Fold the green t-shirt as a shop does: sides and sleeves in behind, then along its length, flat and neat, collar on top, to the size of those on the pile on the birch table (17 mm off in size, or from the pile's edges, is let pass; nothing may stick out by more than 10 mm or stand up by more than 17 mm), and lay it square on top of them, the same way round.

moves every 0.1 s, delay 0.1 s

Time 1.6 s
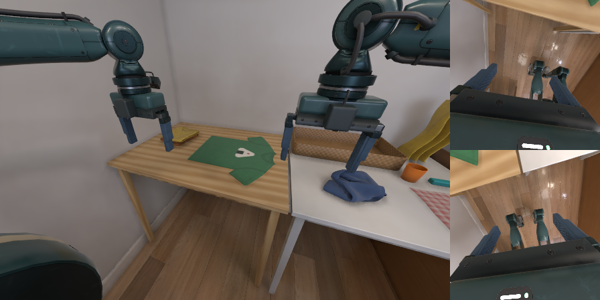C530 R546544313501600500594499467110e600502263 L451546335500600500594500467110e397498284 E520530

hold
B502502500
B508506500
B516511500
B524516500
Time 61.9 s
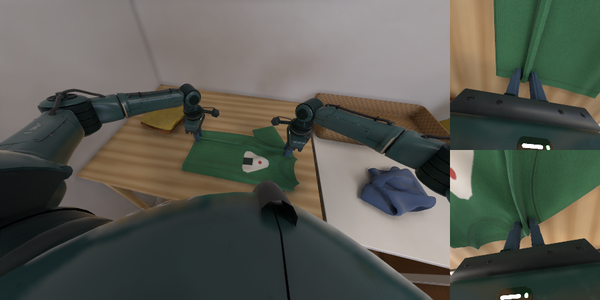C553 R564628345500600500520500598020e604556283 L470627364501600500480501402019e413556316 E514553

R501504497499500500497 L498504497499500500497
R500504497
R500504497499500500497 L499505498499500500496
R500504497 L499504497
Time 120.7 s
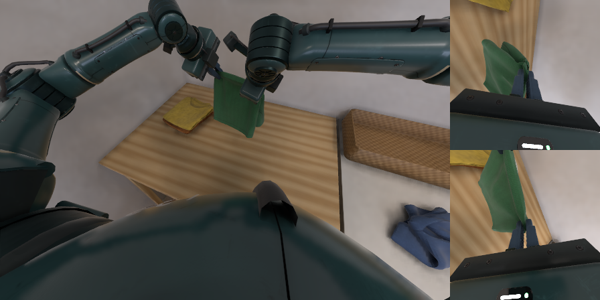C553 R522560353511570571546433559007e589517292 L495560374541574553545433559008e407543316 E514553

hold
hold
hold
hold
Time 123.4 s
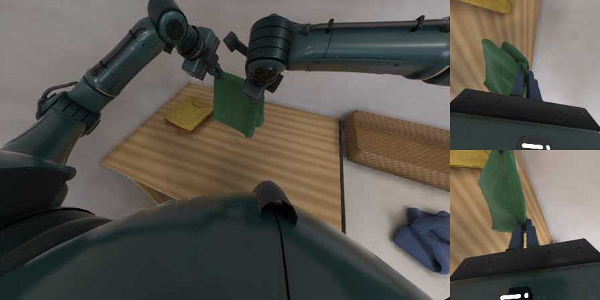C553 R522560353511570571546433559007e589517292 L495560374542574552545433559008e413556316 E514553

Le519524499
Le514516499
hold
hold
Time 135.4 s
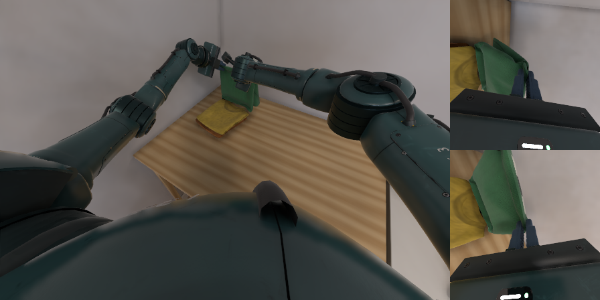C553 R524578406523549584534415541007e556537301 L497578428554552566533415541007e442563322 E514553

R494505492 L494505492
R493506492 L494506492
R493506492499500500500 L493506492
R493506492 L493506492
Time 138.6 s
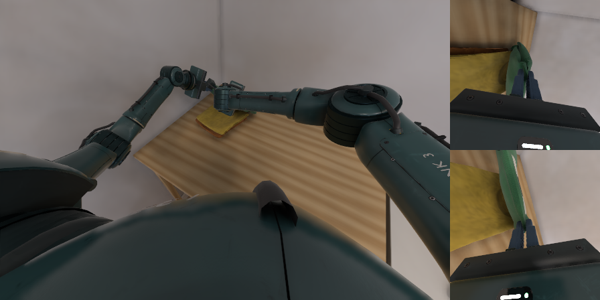C553 R511593389523553582536418544007e556541300 L484593411552556564535417543007e423579309 E514553

R494510492 L494509492499500500500
R493509492 L493509492499500501500
R493509492499499500500 L494509492
R494509493499500501500 L494510493499500500500
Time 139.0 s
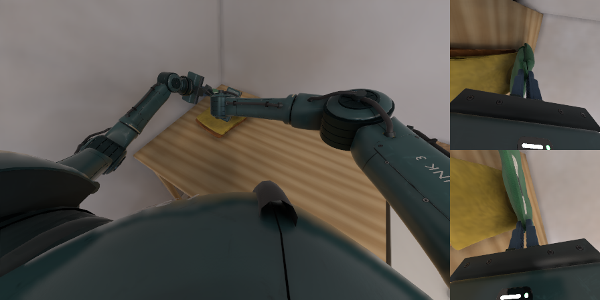C553 R508597385522554581537418545007e555544300 L481597408552557564535418545007e419581306 E514553

R495509493499500501500 L494509493499500500500
R494509493 L494509493499500501500
R494509493499500500500 L495509493e491500496
R494509493499500501500 L495509493499501501500e491500496
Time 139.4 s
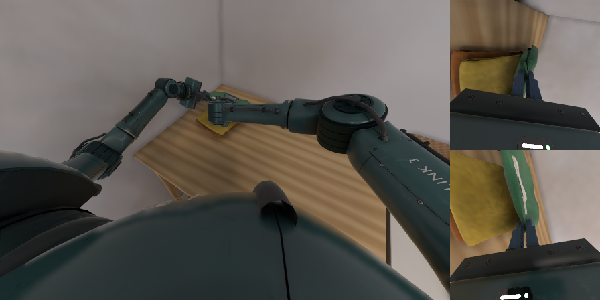C553 R506601382521555580537419546007e554546300 L479601405552558563536418546007e417583303 E514553

R495509493 L494509493
R495508494 L495508494499500500500
R494508494499500500500 L495507494
R495508494 L494508494
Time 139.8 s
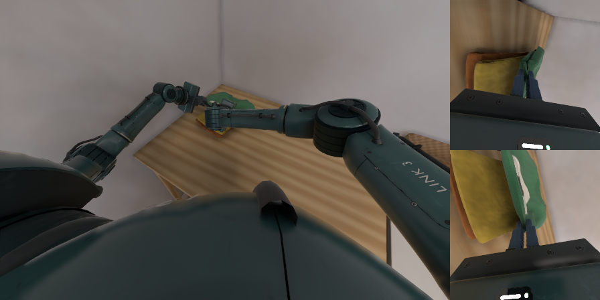C553 R503605379521556580538420547007e553548299 L476605401552559562537419546007e413583301 E514553

R495507494 L495507494500500501500
R495507494500500501500 L496507494499500501500
R495507494 L495507494
R495507494499500500500 L495507494
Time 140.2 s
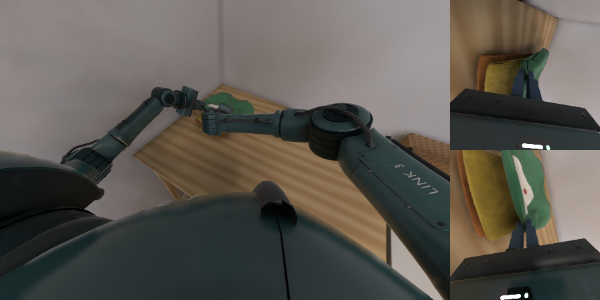C553 R501608376521557579538421547007e552550299 L474608399551560561538420547007e411584298 E514553

R495506494 L495507494
R496506495 L496506495
R496506495 L496506495
R496506495 L496505495
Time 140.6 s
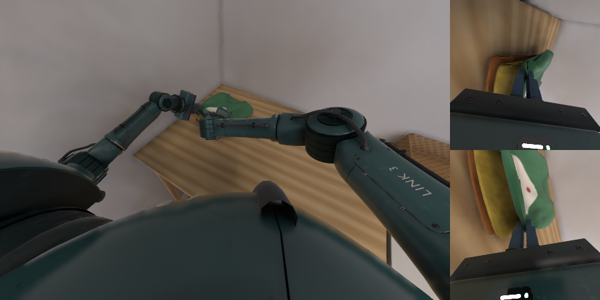C553 R499611374520558579538421548007e550551299 L472611396551560561538420547007e409585296 E514553

R496505495500500501500 L497504496
R497505496e497499500 L497505496499500501500
R497505496 L496505496
R497504496 L496505496
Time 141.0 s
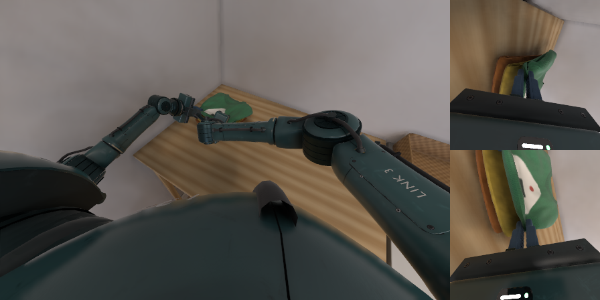C553 R497614372520558579539421548007e549552298 L470613394551561561538421548008e408585294 E514553

R497504497499500500500 L497504496
R497504497 L497504496
R497504496 L497504497
R497505496 L498505497
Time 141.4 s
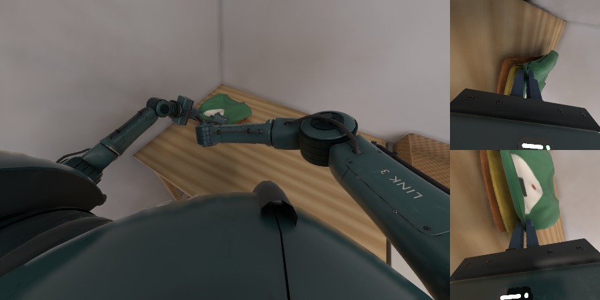C553 R496615371520558579539421548007e548553298 L469615393550561561538421548008e406586292 E514553

hold
hold
R498503498
hold
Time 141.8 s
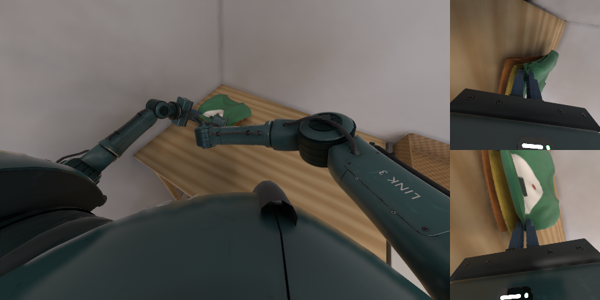C553 R496615370520558579539421548007e548553298 L469615392551561561538421547008e406586292 E514553

hold
L499502500
hold
R499501500 L500501501
R500500501499500500500 L501499503
R501499502 L502498504
R502498503 L503497504
R503497504 L503496503
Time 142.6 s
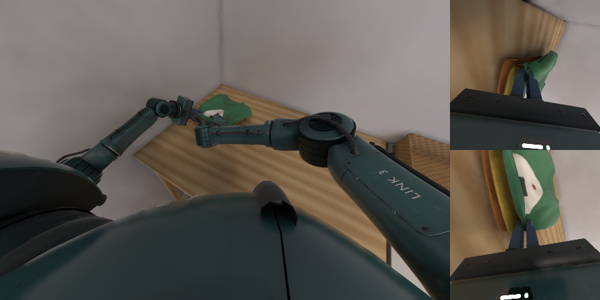C553 R496615370521558579539421548007e548553298 L469615393551561561538421548008e406586293 E514553

R503496504 L503496503
R503495504 L503496504
R503495504 L503495505
R503494504 L503494504
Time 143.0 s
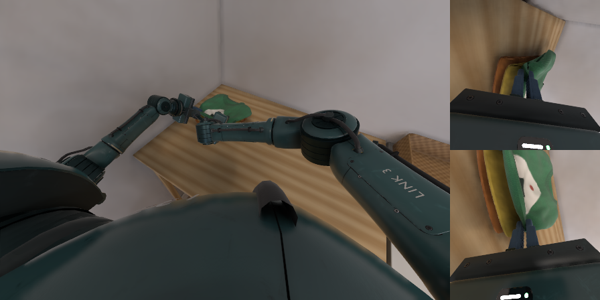C553 R497613372521558579539422548007e549552298 L470613394550561561538421548007e408585294 E514553

R503494504 L503495504
R503494504 L503495504
R503494504 L503494504
R504494504 L504493504
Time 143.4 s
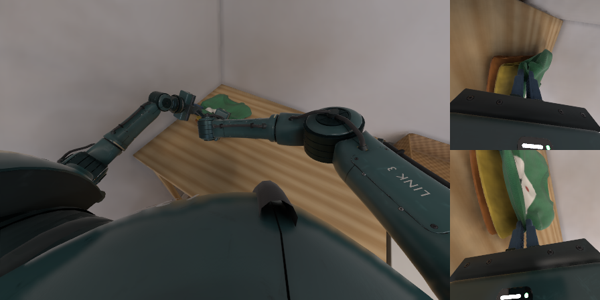C553 R498611374521558579539421548007e550551299 L471611396550561561538421548007e409585296 E514553

R504494504 L504493505
R504493505 L504493505
R504492505 L504493505
R504492505 L504492505
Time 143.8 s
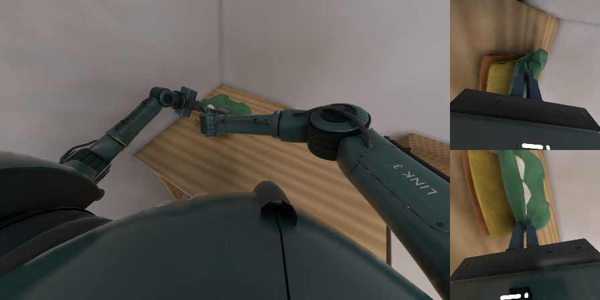C553 R500608375520558578539422548007e551549299 L473607398550561561538421548007e411584298 E514553

R504492505 L504491505500500501500
R504491506 L504492505
R504491506 L504491506
R505490506 L505490507
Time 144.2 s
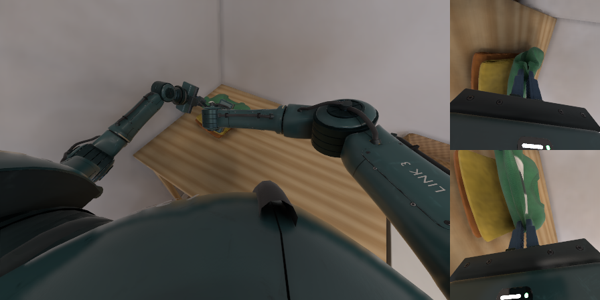C553 R502604378521558579539422548007e553547299 L475604400550562561539422548007e413583301 E514553

R505489506 L505489507
R505489507 L505488507
R506488507500500501500 L505488507
R506487507e505490501 L506488507
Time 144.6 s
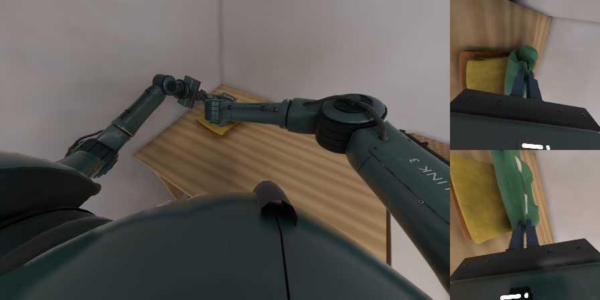C553 R504600381521558578539422548007e554545300 L477599403550562561539421548007e416581304 E514553

R505487507e502488501 L506487507
R505486507e502491501 L505486507
R506486507 L505486507
R506486507 L506486507
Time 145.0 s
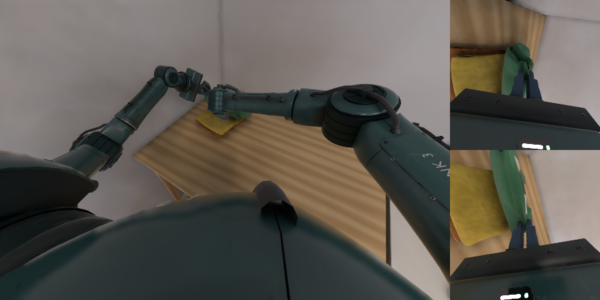C553 R506594384520559578539422548007e556541300 L479594407550562561539421548007e419578308 E514553

R506485506 L505485506
R505485505 L504485505
R504485504 L505485504
R504484503 L505484504
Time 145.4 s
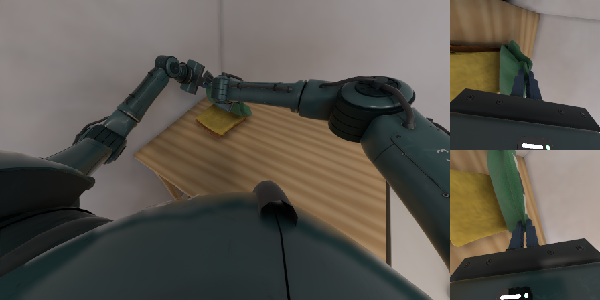C553 R509588387520559578539422548007e557538301 L482587409550562561539422548007e421575311 E514553

R504483503 L504484503
R504482503499500500500 L504482503499499500500
R505481502 L504481503
R505480502499500501500 L505480502499500501500
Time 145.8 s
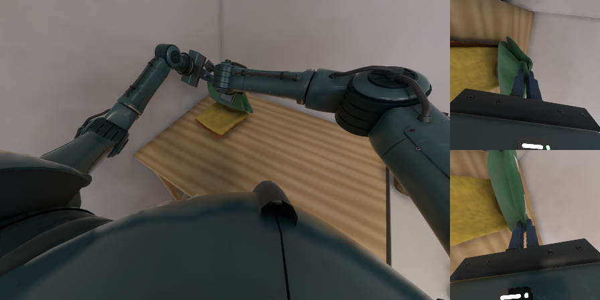C553 R510580388520559578539422549007e559534301 L484580411550562560539422549007e424571314 E514553

R505479502 L506480501
R506480501499500501500e506486499 L506480501499500501500e504485508
R505481500499500501500 L505481501498500501500
R505482500499500501500 L505482501
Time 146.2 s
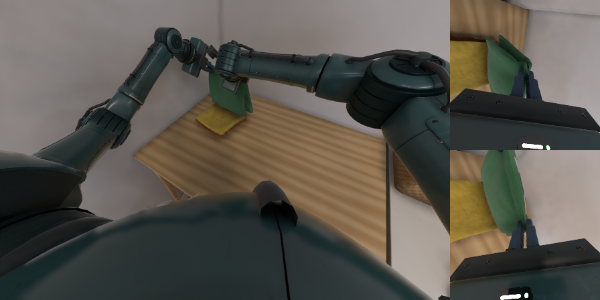C553 R513572389519561577541423550007e562529300 L486571411549564559540423550007e426566318 E514553

R505485499498500502500 L506484500499500501500
R506487499 L506487499499500502500
R506490498498500501500 L506490497498500501500
R505493496498500501500 L505493496498500501500
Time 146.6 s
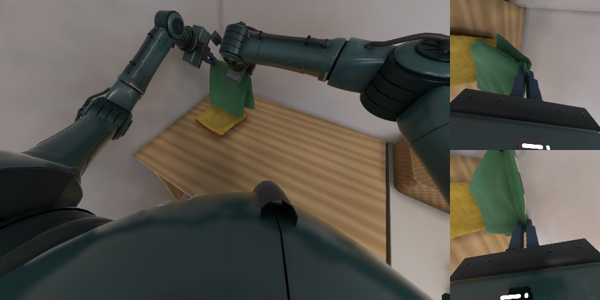C553 R515565388518563576542425552007e564526300 L488564411547566558542425551007e429561320 E514553

R506495494499500501500 L506496495
R507497491499501502500 L508496491499501501500
R507497487498501502500 L508497488498502502500
R507497484498502501500 L509497486498502502500
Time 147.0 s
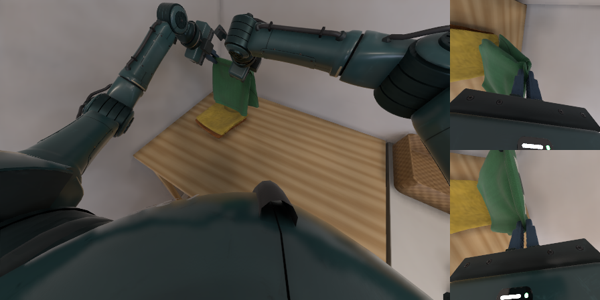C553 R518563386517565574544427553007e569524299 L491562409547568556543427553007e430560321 E514553

R507497481498503501500 L510497484498502501500
R507497479498503501500 L510497481498503501500
R508497479498503502500e515493495 L510497481498503501500
R505499486 L506499488499502501500
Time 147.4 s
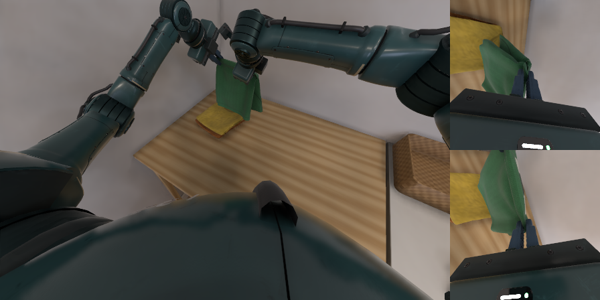C553 R521561378519567572547430554007e575522298 L495561402547571553547429553007e430560321 E514553

hold
hold
hold
L500499500
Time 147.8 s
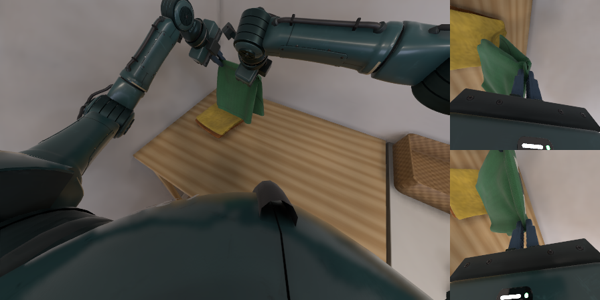C553 R523561374519568571549431554007e578521297 L497560398547572551548430553007e430561321 E514553

hold
hold
L501499500
hold
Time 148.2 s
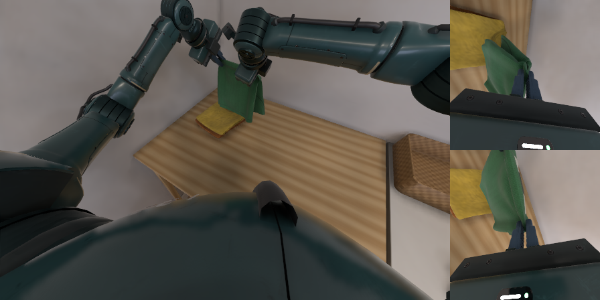C553 R523561374519568571549431554007e577521297 L497560399547572551548430553007e430561321 E514553

hold
hold
hold
hold
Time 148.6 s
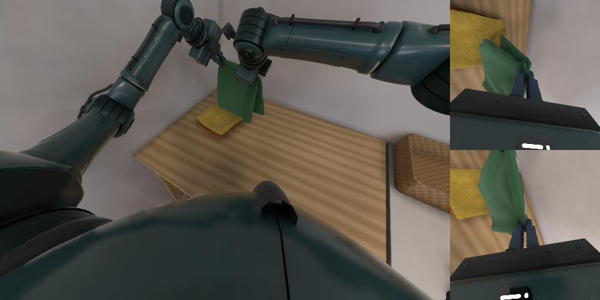C553 R523561374519568571549431554007e577521297 L497560399547572551548430553007e430561321 E514553

hold
hold
hold
hold
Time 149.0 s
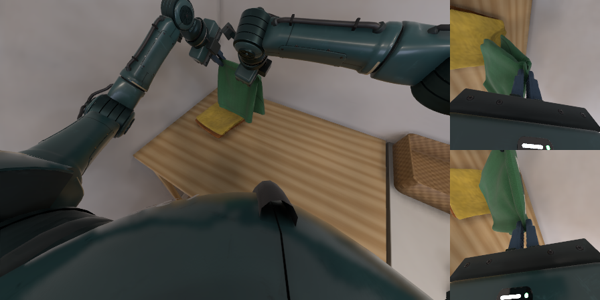C553 R523561374519568571549431554007e577521297 L497560399547572551548430553007e430561321 E514553

hold
hold
hold
hold
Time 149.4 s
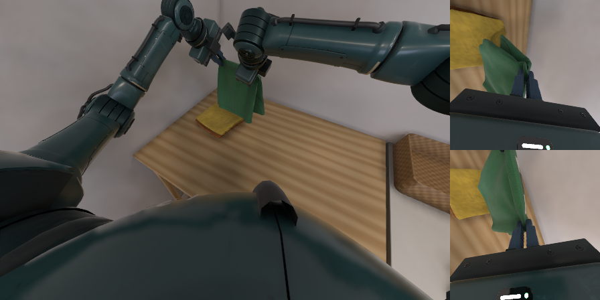C553 R523561374519568571549431554007e577521297 L497560399547572551548430553007e430561321 E514553

hold
hold
R504497488500502500500 L505498489499501501500
R508495477500504501500 L510496478499503501500
R510495472499504502500 L512496474498504502500
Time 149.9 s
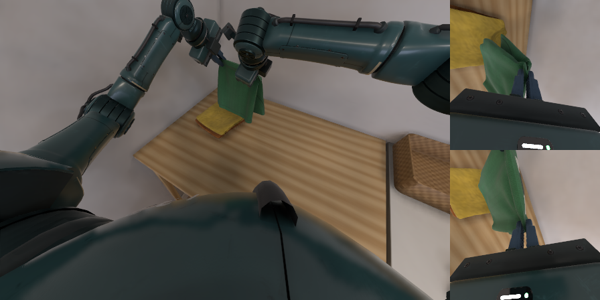C553 R523561372520568570549431553007e579521296 L498560397547572550549431553007e430561321 E514553

R509497472498504502500 L512498476498504502500
R509499473498505502500 L513499477498505502500
R508499474498505502500 L513500477497505502500
R508499474497505502500e510493494 L513499478497505502500
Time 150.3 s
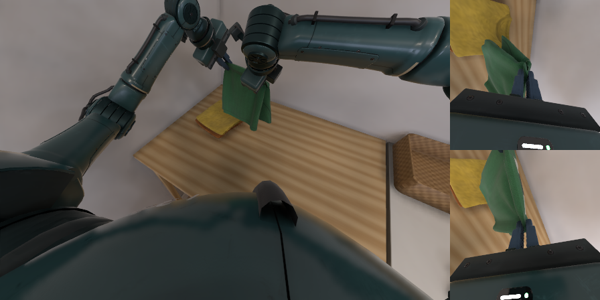C553 R527559360522570568555434551007e585519294 L503559386548575546554433551007e431562321 E514553

R509500475497505502500e510494494 L514499479498505503500
R508500478497505502500 L513500481498505503500
R508500479497505503500 L513500483497505503500
R508501479497506504500 L513500484497506503500
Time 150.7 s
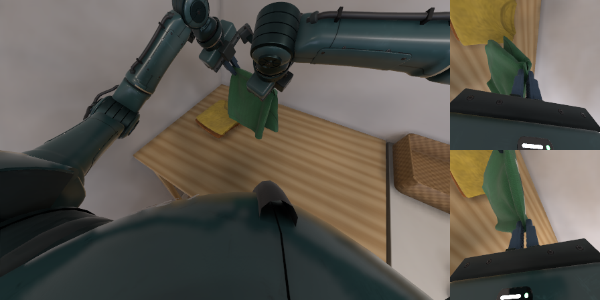C553 R531559350524573564560437549007e590517292 L509558377549578539560437550007e433562321 E514553

R508501479497506504500 L514500483497506504500
R508501479497507504500 L515500483497507504500e510492504
R509501479497508504500 L516501484497507505500
R508501479497508505500 L517501484497508505500
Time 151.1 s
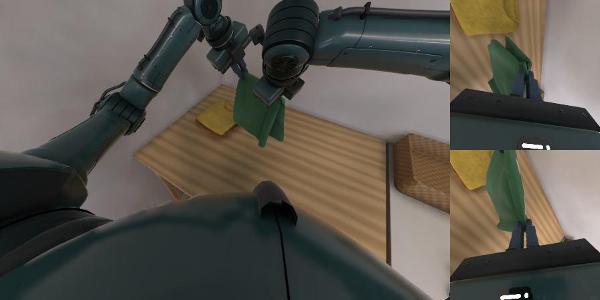C553 R535559341525577558569443546007e594518289 L516558370548582531568443546007e438559323 E514553

R508501479497508506500e508494493 L517501483497509505500
R507501479497508506500e509488491 L517501484497509506500
R507501479497509506500e508492492 L517501484497509506500
R507503480497509506500e509498493 L518502484497509506500
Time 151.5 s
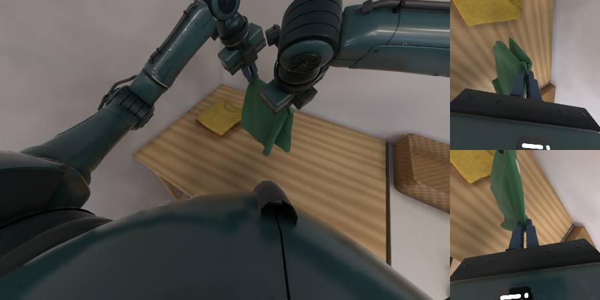C553 R539560331525582552578451539007e599516286 L523559363544587522578451539007e445556324 E514553

R507502481497509506500e509495492 L517502485497509506500
R506502481497509506500e508489490 L517502485498509507500
R505502482497510507500 L516502486499509506500e516486502
R504502484498509507500 L515502486498509506500e512483502
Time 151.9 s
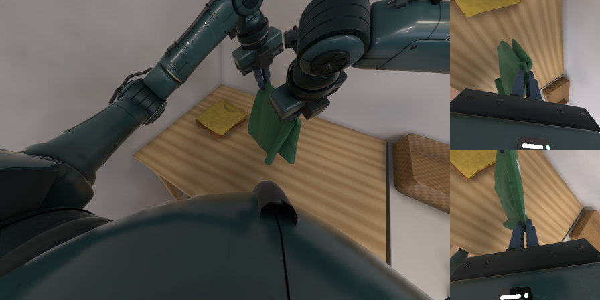C553 R542560323524586545587460529007e603513283 L531560356537592512587461530007e453552325 E514553

R504502486499509506500 L514502488498509506500
R503503486499508505500 L513503489499509506500
R503503487499508505500 L513502489499508505500e514489499
R502503489499508505500 L512502489499507505500e510487499
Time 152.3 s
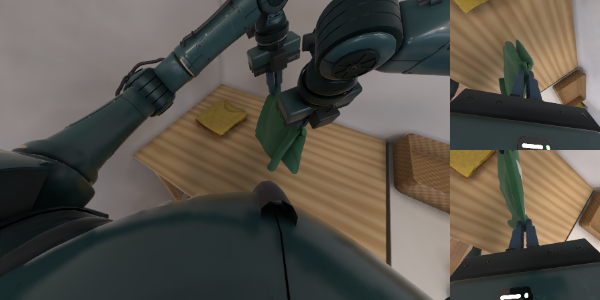C553 R544561316522589540594469518007e606514280 L537561351530595505594470518007e460547325 E514553

R501502490499507505500 L510502491500507505500e510487499
R500502491499506505500 L509502492500507504500
R500502493499506504500 L507502493500506504500
R500502494500506504500 L507503493500506504500
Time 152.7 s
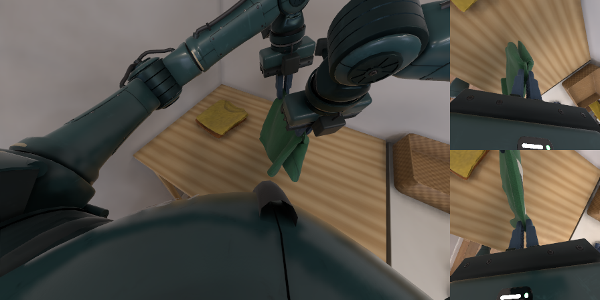C553 R544562311519591536597477508007e609515279 L542562347523597502597477508007e465542325 E514553

R500503494500506504500 L507503494500506504500e510491498
R500503494500506504500 L507502493500506503500e508489499
R499503494500506503500 L506502494500505503500e507492498
R499503494500505503500 L506503495500505503500e510496497
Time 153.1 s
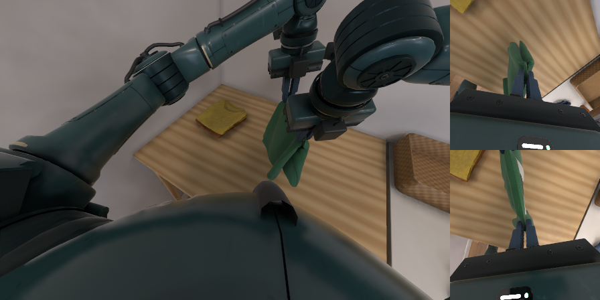C553 R544563309516593534599483499007e610516278 L545563344518598500598482500007e469538324 E514553

R500503495500505503500 L506503494500506503500e510496497
R500504495500505503500 L505504494500505503500
R499504495500505503500 L505504495501505503500
R499503496501505503500 L505504495501505503500
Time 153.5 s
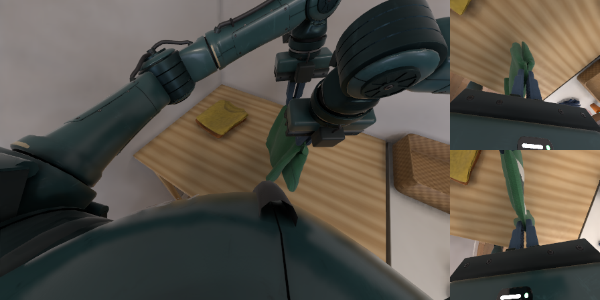C553 R544565306515593533599487491007e611517277 L548565341513599499599487492007e473537323 E514553

R499503497501504503500 L505503495500505503500
R499504497500504503500 L505503496500504503500
R499504497500504502500 L504504496501504502500
R499504497501504502500 L504504496501504502500
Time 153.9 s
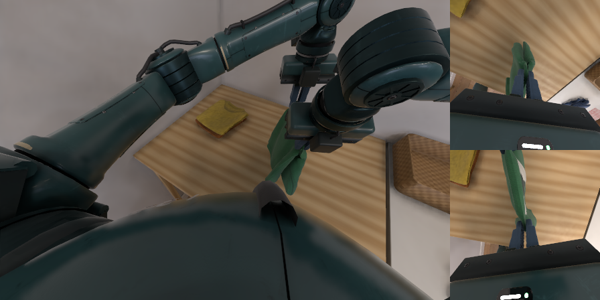C553 R544567305513594533598492484007e612518277 L550566339508600498598492485007e477536321 E514553

R499503497501504502500 L504504497500504502500e505495498
R499503497500504502500e501500499 L504503497500504502500e504492498
R499504498500504502500 L503503497501504502500e503495498
R499504499501504502500 L502504497501504502500
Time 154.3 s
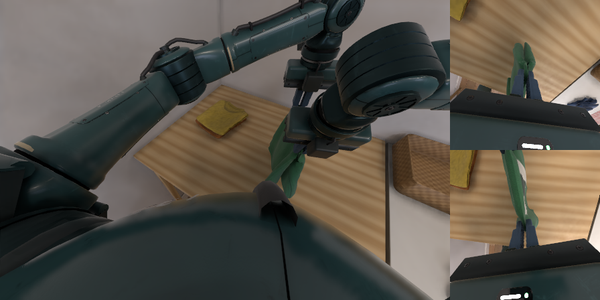C553 R543569304512594533597495478007e612519277 L552568338505600499598495479007e479535320 E514553

R499503499501503502500 L502503498500503502500
R498504499500503502500 L502504498500503502500
R498504500500503502500 L502504498501503502500
R498503500501503501500 L502504498501503501500
